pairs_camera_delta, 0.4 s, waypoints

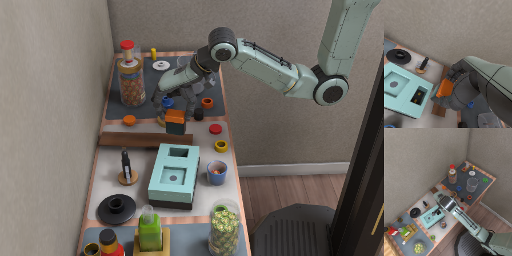R -50 -42 1282, -1 76 64, -97 -15 16, 49, tips 20 20 148, 31 88 150, 9 88 150, -14 52 67. Base. Camera 967, -1 -77 -64

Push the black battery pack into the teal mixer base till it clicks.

position x=+6 y=+48 z=-25 rotation rx=-0.4 ry=-3.8 rz=-3.8 grip=-14 thumb thumb_x=+4 thumb_y=+42 thumb_z=-13 index index_x=-2 index_y=-23 index_z=-6 middle middle_x=-1 middle_y=-22 middle_z=-8 ring ring_x=+0 ring_y=+0 ring_z=+0 | base forward=+0 left=+0 turn_left=+0.0
